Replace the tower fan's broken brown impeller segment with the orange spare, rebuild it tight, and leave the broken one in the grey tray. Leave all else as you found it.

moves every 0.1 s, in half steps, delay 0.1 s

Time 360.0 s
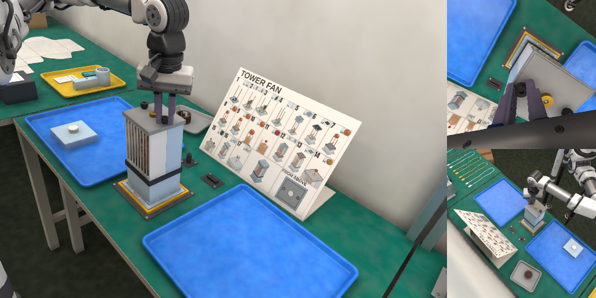C534 R477593407500600500400500500018e400536454

R500500500
hold
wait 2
R500474500
R494450503500500500540
R467448525500498500540
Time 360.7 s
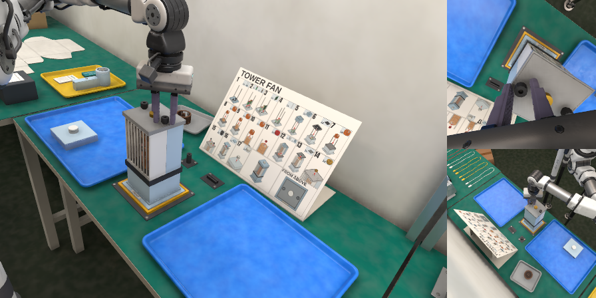C534 R477591407500600500400500501025e400535454

R434464548500494502540
R414482563500488502540
R408496566500484500540e373528461
R409500568500480500540
R409500568500476502531
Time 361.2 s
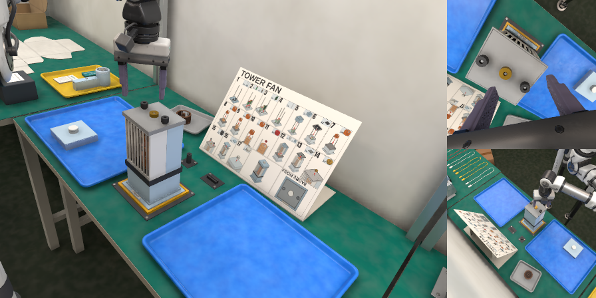C534 R461583419500600500400500493079e376535448

R407502568500476502500e391498431
R407504568500476502500e394480420
R407506568502476500500
R409510568502476500500
R410516565500476500500
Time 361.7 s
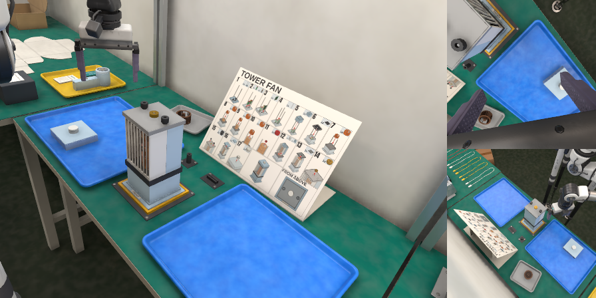C534 R437584437500600500404500472110e347537429

R410524565500476502500
R412532565500476502500
R416542562500476502500
R421556558500476500500
R429568553502476500500
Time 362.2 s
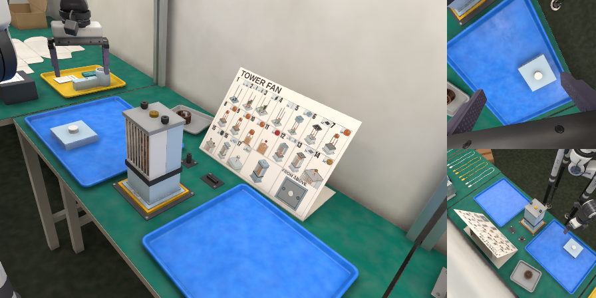C534 R414591454500600499412500452110e333544413

R440582545502476502500
R451592537500476502500
R465602527500478500500
R477606519502482500500
R487606510502486500500e503556490
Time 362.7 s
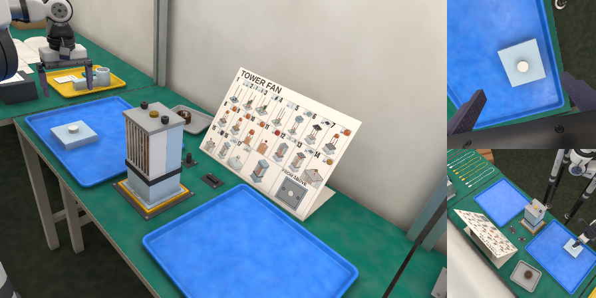C534 R399613465500600499425500434110e330555406

R494600503e507554495
R500578500500496500500e508540499
R500554500e506528499
R500528502
R500514500
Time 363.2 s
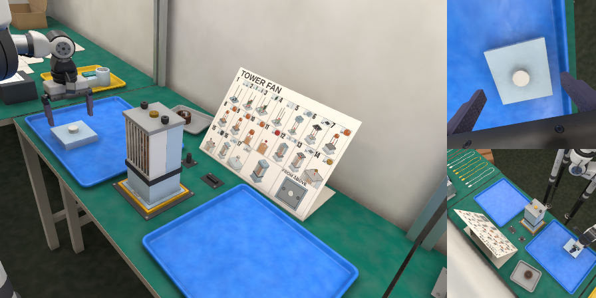C534 R397636466500600500429500429110e331566405

R500504500
hold
hold
R500518502
R502538502
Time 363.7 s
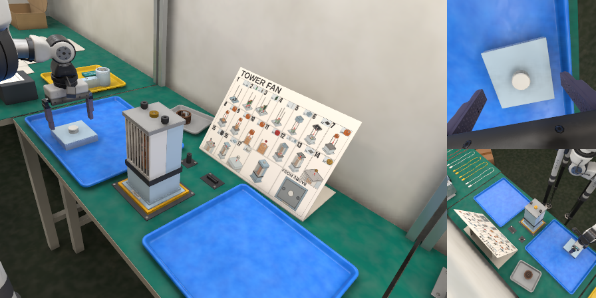C534 R397638466500600500429500429110e331567405

R502552502
R500552502
R500542500
R500526500
R500514500
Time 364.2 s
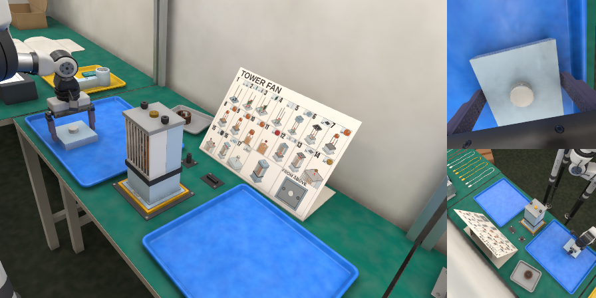C534 R397649466500600500429500429110e333572405

R500508500e501510496
hold
hold
hold
R500500500500500502460
R500500500500500502460
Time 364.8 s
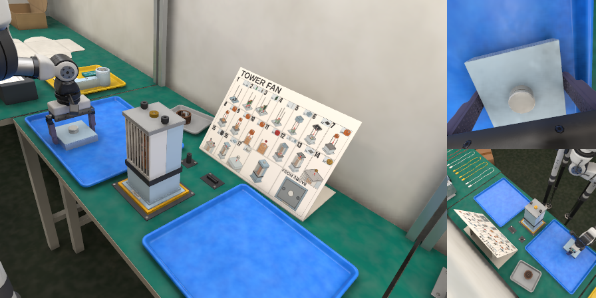C534 R397652466500600500429500429110e333574405

R500500500500500500460
hold
hold
R500500500500500500490
R500500500500500500490
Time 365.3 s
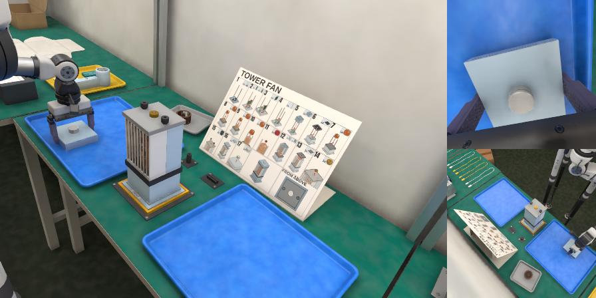C534 R397652466500600500429500429102e333574405

R500500500500500500490
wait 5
R500468500
R502434498
R504406497e488458502
R505392495e490454503
R511386492e493450507
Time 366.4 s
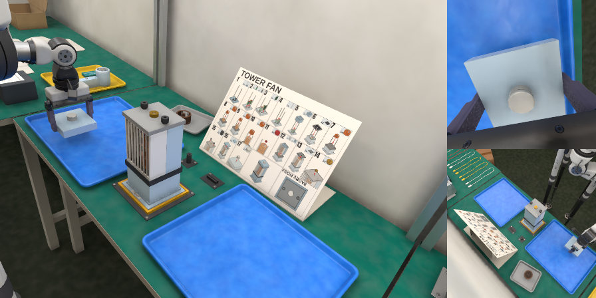C534 R398637466500600500429500429102e331568405

R516386488e495448509
R526390482
R535394477
R546400469
R553406462
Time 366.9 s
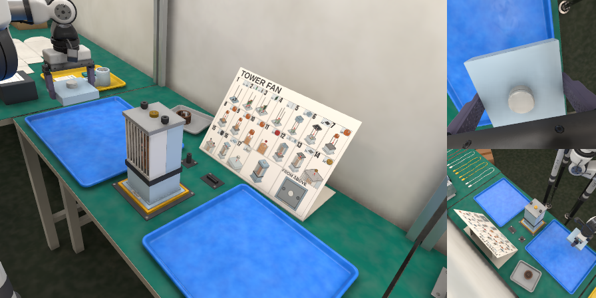C534 R404608461500600500430500429102e330554408

R562418455
R572428449
R581442444
R586454439
R590466437500502498500
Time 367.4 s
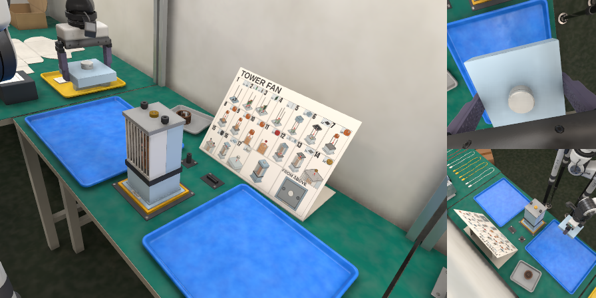C534 R422588448499600500430500429102e336542418

R592474434
R596484434
R596492434e589476572
R596498434
R595500432
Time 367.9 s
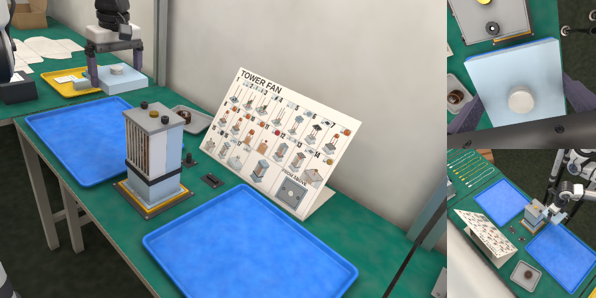C534 R446583431499600500429500430102e354534435

R592500434
R584500440
R568500454
R548500467
R526500482
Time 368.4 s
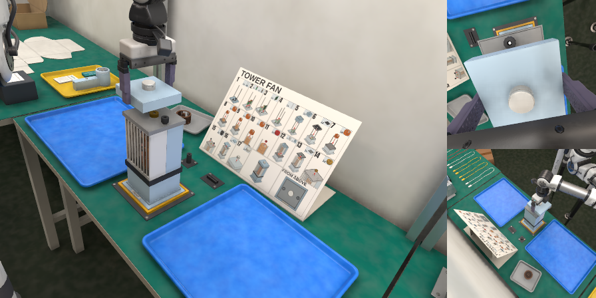C534 R467583416499600500429500430102e382526448

R513498492
hold
hold
hold
hold
R498520500500502500500
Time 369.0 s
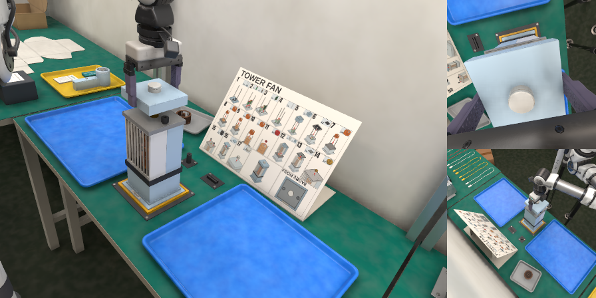C534 R470583414500600500429500430102e387525450

R498540500
R500546500
R500538500
R500524500
R500512500
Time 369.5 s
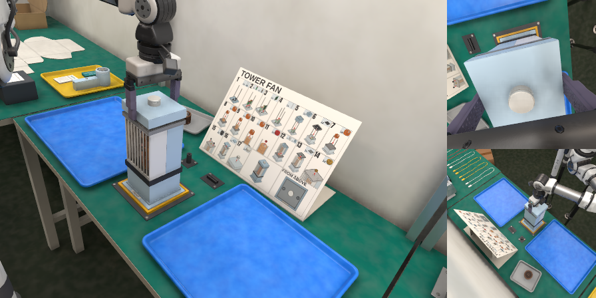C534 R470592414500600500428500430102e387529451

R500504500
R500502500
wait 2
R500510500
R500516500500500498500
R500522500
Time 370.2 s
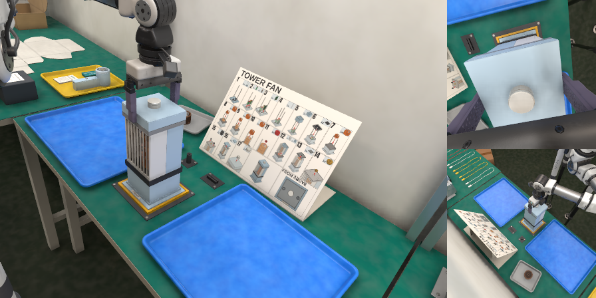C534 R470593414499600500428500430102e388530451

R500528500
R500532500
R500536500
hold
hold
